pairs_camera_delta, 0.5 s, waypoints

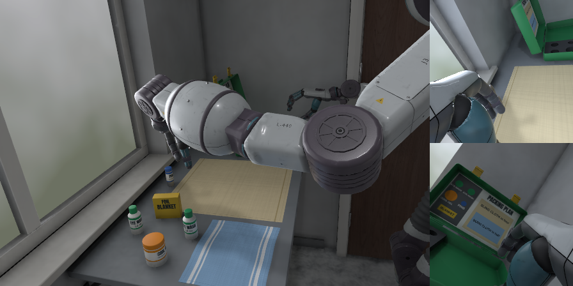R 389 -146 1502, -49 69 53, -78 -62 9, 55, tips 21 20 153, 30 96 155, 6 96 154. L -91 44 957, 29 88 37, 32 28 -91, 58, tips 21 -18 153, 30 -96 155, 6 -97 154. Base. Camera 560, -9 -93 -36

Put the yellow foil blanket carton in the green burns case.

R: position x=+0 y=+0 z=+0 rotation rx=+0.0 ry=+0.0 rz=-0.1 grip=+1 thumb thumb_x=+0 thumb_y=+0 thumb_z=+0 index index_x=+0 index_y=+0 index_z=+0 middle middle_x=+0 middle_y=+0 middle_z=+0 | L: position x=-69 y=+86 z=-1 rotation rx=+4.6 ry=+21.9 rz=+4.5 grip=-5 thumb thumb_x=+0 thumb_y=-3 thumb_z=+0 index index_x=+0 index_y=+0 index_z=+0 middle middle_x=+0 middle_y=+2 middle_z=+0
